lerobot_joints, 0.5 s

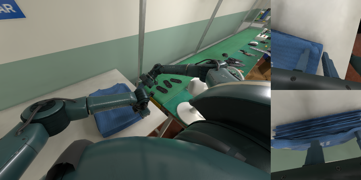R joints 68 59 -93 70 -36 65 76, 488 -281 104, 2 79 -61, -100 0 -2, 0. L joints 74 -19 -104 76 -113 73 11, 333 -212 78, 16 -13 -98, -99 -1 -16, 31. Torso joints 452. Base. Head -30 46. Camera 99 -40 581, 60 -35 -72, -50 -87 0
{"right_j1.pos": 67.5, "right_j2.pos": 58.6, "right_j3.pos": -92.7, "right_j4.pos": 69.7, "right_j5.pos": -36.0, "right_j6.pos": 65.2, "right_j7.pos": 75.8, "right_grip.pos": 0, "left_j1.pos": 74.3, "left_j2.pos": -19.3, "left_j3.pos": -103.6, "left_j4.pos": 76.2, "left_j5.pos": -113.4, "left_j6.pos": 72.6, "left_j7.pos": 11.4, "left_grip.pos": 29, "t1.pos": 451.7, "forward.pos": 0.0, "left.pos": 0.0, "turn_left.pos": 0.0, "pan.pos": -29.9, "tilt.pos": 46.0}

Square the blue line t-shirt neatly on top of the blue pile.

{"right_j1.pos": 67.5, "right_j2.pos": 58.6, "right_j3.pos": -92.6, "right_j4.pos": 69.7, "right_j5.pos": -35.9, "right_j6.pos": 65.2, "right_j7.pos": 75.8, "right_grip.pos": 0, "left_j1.pos": 74.7, "left_j2.pos": -19.5, "left_j3.pos": -104.5, "left_j4.pos": 76.6, "left_j5.pos": -115.4, "left_j6.pos": 72.3, "left_j7.pos": 13.2, "left_grip.pos": 20, "t1.pos": 451.6, "forward.pos": 0.0, "left.pos": -0.1, "turn_left.pos": 0.0, "pan.pos": -29.9, "tilt.pos": 46.0}
